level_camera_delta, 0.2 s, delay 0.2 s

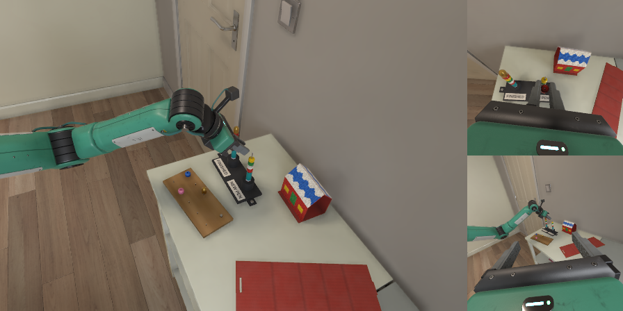R -112 355 -4, 24 16 96, 97 -4 -24, 110. L 61 551 565, 64 73 25, 36 0 -93, 17. Base. Camera 737, 5 72 69, 100 -7 0

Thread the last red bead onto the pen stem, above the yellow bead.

R500500500500500500500 L523504509499501501483 B500500500
